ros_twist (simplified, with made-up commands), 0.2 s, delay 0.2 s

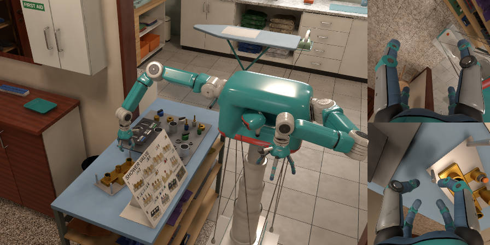R 225 -698 101, 1 0 -100, 99 -11 1, 50, tips 0 -32 124, 31 0 123, 0 31 123, -31 0 123. L 396 140 391, 0 0 -100, 0 -100 0, 126, tips 0 73 123, 73 0 123, 0 -73 123, -73 0 123. Base. Camera 1588 227 1348, -77 -32 -55, -40 92 2

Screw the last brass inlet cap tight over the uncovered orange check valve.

right_twist: {linear: {x: -0.115, y: -0.049, z: 0.001}, angular: {x: -0.01, y: 0.02, z: 1.59}}
right_gripper: {position: 0.050}
right_thumb: {thumb_x: 0.000, thumb_y: 0.000, thumb_z: 0.000}
right_index: {index_x: 0.000, index_y: 0.000, index_z: 0.000}
right_middle: {middle_x: 0.000, middle_y: 0.000, middle_z: 0.000}
right_ring: {ring_x: 0.000, ring_y: 0.000, ring_z: 0.000}
left_twist: {linear: {x: 0.000, y: 0.000, z: 0.000}, angular: {x: 0.00, y: 0.00, z: 0.00}}
left_gripper: {position: 0.126}
left_thumb: {thumb_x: 0.000, thumb_y: 0.000, thumb_z: 0.000}
left_index: {index_x: 0.000, index_y: 0.000, index_z: 0.000}
left_middle: {middle_x: 0.000, middle_y: 0.000, middle_z: 0.000}
left_ring: {ring_x: 0.000, ring_y: 0.000, ring_z: 0.000}
cmd_vel: {linear: {x: 0.000, y: 0.000}, angular: {z: 0.00}}
